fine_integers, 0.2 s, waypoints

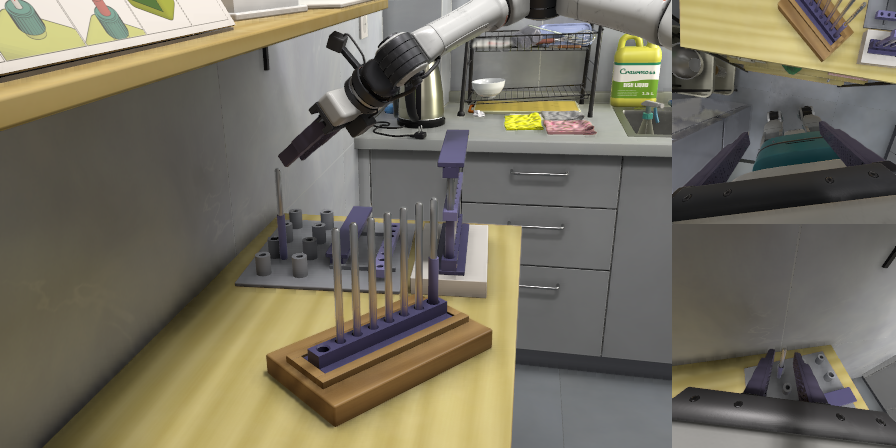R 639 -456 208, 64 -45 -62, -58 -81 0, 35. L 210 35 327, 0 0 -100, 0 -100 0, 128. Camera 600 649 493, -2 -94 -35, -100 4 -4
63883,-45591,20836,24918,-8016,11990,3451,21010,3454,32745,31412,0,-1,12800

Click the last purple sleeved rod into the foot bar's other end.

64889,-46427,20541,24904,-7999,12023,3451,21020,3460,32734,31416,-1,-8,12800
